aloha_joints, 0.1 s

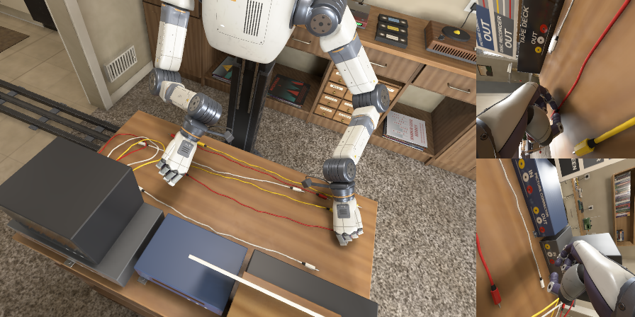R joints 27 2 -49 100 -21 -95 14, 538 -37 901, 16 -50 -85, 95 30 0, 5, tips 17 32 107, 18 61 108, 6 44 74, -10 40 66, -21 39 59. L joints -11 46 -3 102 -1 -60 21, 450 527 801, -6 55 -83, -99 -12 -1, 2, tips 17 -34 107, 19 -57 108, 6 -45 63, -10 -43 55, -22 -42 51. Torso joints 751. Camera 900 251 1572, -60 -15 -79, -36 93 10
[-0.200, 0.797, -0.059, 1.786, -0.014, -1.051, 0.359, 0.03, 0.017, -0.034, 0.107, 0.019, -0.057, 0.108, 0.006, -0.045, 0.063, -0.010, -0.043, 0.055, -0.022, -0.042, 0.051, 0.469, 0.036, -0.848, 1.750, -0.375, -1.666, 0.245, 0.05, 0.017, 0.032, 0.107, 0.018, 0.061, 0.108, 0.006, 0.044, 0.074, -0.010, 0.040, 0.066, -0.021, 0.039, 0.059, 0.751]

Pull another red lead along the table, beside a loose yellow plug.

[-0.200, 0.797, -0.059, 1.786, -0.014, -1.052, 0.359, 0.09, 0.018, -0.029, 0.107, 0.018, -0.063, 0.108, 0.006, -0.045, 0.064, -0.010, -0.043, 0.056, -0.021, -0.042, 0.051, 0.468, 0.036, -0.848, 1.750, -0.375, -1.665, 0.245, 0.05, 0.017, 0.032, 0.106, 0.018, 0.062, 0.108, 0.006, 0.044, 0.074, -0.010, 0.041, 0.066, -0.021, 0.039, 0.059, 0.751]
